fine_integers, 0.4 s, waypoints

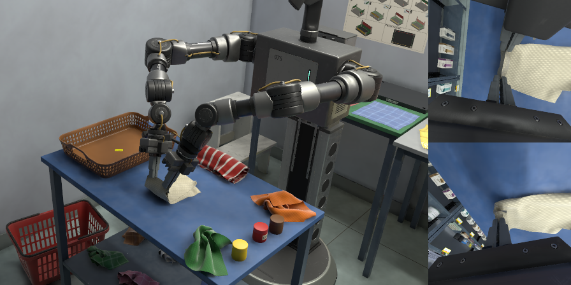R 665 -149 71, 37 29 -88, -93 7 -37, 2. L 669 -74 71, 33 -29 -90, -93 8 -36, 4. Base. Camera 1591 918 947, -67 -58 -47, -68 73 7
66455,-14937,7052,-18625,18841,-776,219,66894,-7361,7053,-19782,22677,-6886,396,0,0,0

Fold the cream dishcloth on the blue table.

67028,-14977,5886,-18586,18825,-815,0,67446,-7346,5978,-19745,22635,-6983,0,2,0,3
